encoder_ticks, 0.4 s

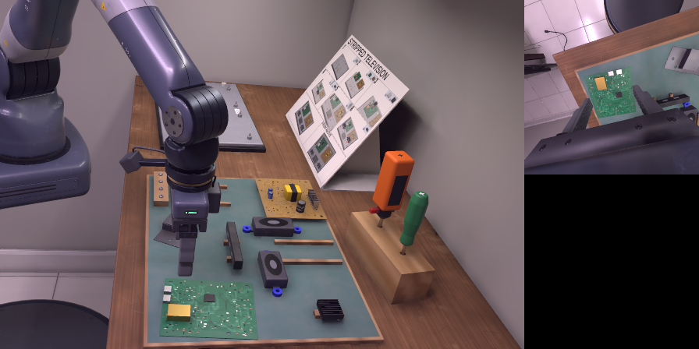R joints 74 41 83 1 56 -53, 195 -458 119, 1 1 -100, 36 93 1, 76. Torso joints 523. Base. Camera -112 -1053 635, 51 71 -48, 85 -51 14
2888,2510,2993,2055,2691,1445,76,523,0,0,2048

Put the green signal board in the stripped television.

2914,2618,2961,2053,2614,1477,42,523,0,0,2048
